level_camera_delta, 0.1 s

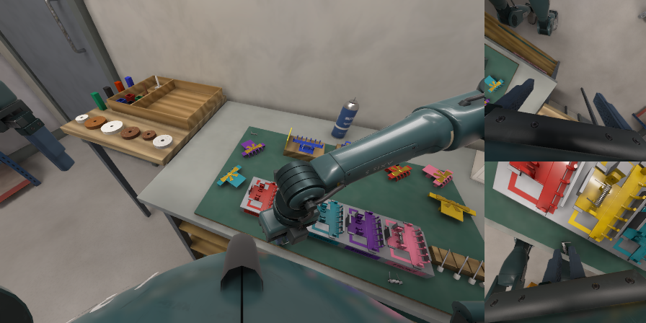R 96 438 174, 3 100 1, 94 -3 35, 14. L -343 206 199, 0 100 0, -100 0 0, 110. Base. Head 0 46. Camera 1311, 0 72 70, 100 0 0

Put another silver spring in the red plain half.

R500510499500500499500 L500500500 B500500500 E500500
